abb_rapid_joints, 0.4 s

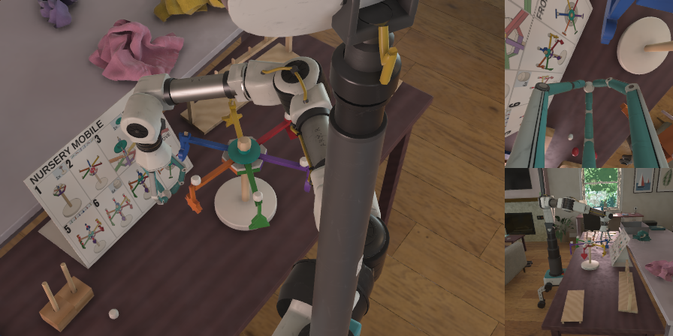R joints 91 54 -109 75 -88 75 30, 569 -368 128, -5 -7 -100, -99 15 4, 18, tips 0 -15 199, 13 8 199, -13 8 199. Torso joints 398. Base. Camera -153 409 1574, 32 -52 -79, -86 -51 -1
MoveAbsJ [91.0,53.5,-109.3,75.2,-88.2,75.5,30.1], vmax, fine, tool0;
g_MoveTo 17.6;
Set_thumb [0.0,-15.0,198.8];
Set_index [13.1,7.5,199.0];
Set_middle [-13.4,7.9,198.5];
Set_torso [397.5];
Set_base [0.0,0.0,0.0];

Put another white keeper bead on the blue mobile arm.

MoveAbsJ [99.8,58.0,-106.1,74.7,-86.7,87.1,25.8], vmax, fine, tool0;
g_MoveTo 2.7;
Set_thumb [0.0,-7.5,196.5];
Set_index [3.5,1.7,195.7];
Set_middle [-4.3,3.0,195.6];
Set_base [0.1,0.0,0.0];
